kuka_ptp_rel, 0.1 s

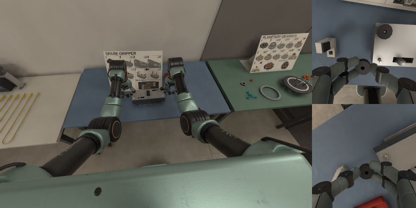R joints 39 -10 65 -8 -103 -61, 608 -155 913, 0 0 -100, 42 91 0, 15, tips 0 -14 144, 12 17 146, -12 20 146. L joints 40 -12 63 -10 -103 96, 611 138 917, 0 1 -100, 0 -100 -1, 15, tips 0 16 144, 12 -16 146, -12 -15 146. Torso joints 781. Base. Camera 125 -7 1530, 54 -5 -84, -10 -100 0

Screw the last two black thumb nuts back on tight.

R: PTP_REL {A1 0.27, A2 -0.76, A3 -0.56, A4 -0.97, A5 0.20, A6 -11.91}
R: GRIP(0.3)
L: PTP_REL {A1 -0.01, A2 -0.47, A3 -0.09, A4 -0.36, A5 0.13, A6 8.08}
L: GRIP(0.5)
